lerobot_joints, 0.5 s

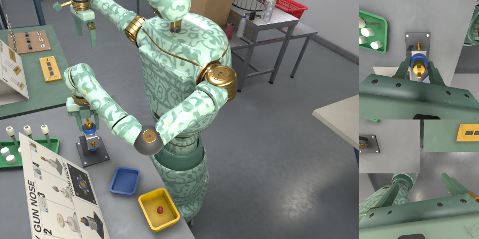R joints 154 75 -101 132 -107 142 -173, 298 -310 314, 0 1 -100, 0 -100 -1, 110. L joints 83 5 -65 93 133 -149 -156, 462 -16 136, 0 0 -100, -89 45 0, 45. Torso joints 265. Base. Camera 719 691 821, -53 -53 -66, -75 65 9
{"right_j1.pos": 153.7, "right_j2.pos": 75.0, "right_j3.pos": -100.9, "right_j4.pos": 131.8, "right_j5.pos": -106.5, "right_j6.pos": 141.7, "right_j7.pos": -172.6, "right_grip.pos": 100, "left_j1.pos": 82.8, "left_j2.pos": 5.2, "left_j3.pos": -64.9, "left_j4.pos": 93.0, "left_j5.pos": 133.0, "left_j6.pos": -149.3, "left_j7.pos": -155.5, "left_grip.pos": 41, "t1.pos": 265.4, "forward.pos": 0.0, "left.pos": 0.0, "turn_left.pos": 0.0}

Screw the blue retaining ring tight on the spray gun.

{"right_j1.pos": 153.7, "right_j2.pos": 75.0, "right_j3.pos": -100.9, "right_j4.pos": 131.8, "right_j5.pos": -106.5, "right_j6.pos": 141.7, "right_j7.pos": -172.6, "right_grip.pos": 100, "left_j1.pos": 82.9, "left_j2.pos": 5.2, "left_j3.pos": -65.0, "left_j4.pos": 93.2, "left_j5.pos": 133.1, "left_j6.pos": -149.2, "left_j7.pos": -155.4, "left_grip.pos": 51, "t1.pos": 265.3, "forward.pos": 0.1, "left.pos": 0.0, "turn_left.pos": 0.0}
